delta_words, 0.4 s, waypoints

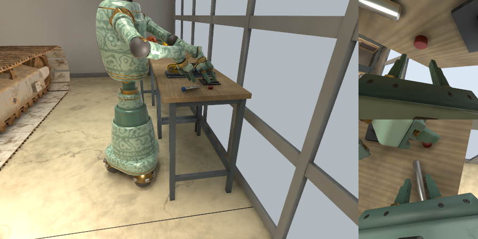R 84 361 1317, 45 84 31, 57 0 -82, 35. L 216 371 1349, 47 76 -44, 69 0 72, 54. Base. Camera 1281, 1 44 90, 100 -2 0

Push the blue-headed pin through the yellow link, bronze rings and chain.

R right 2 down 39 near 5 cw 1 L left 4 down 36 away 2 tipaway 0 close 1 B500500500
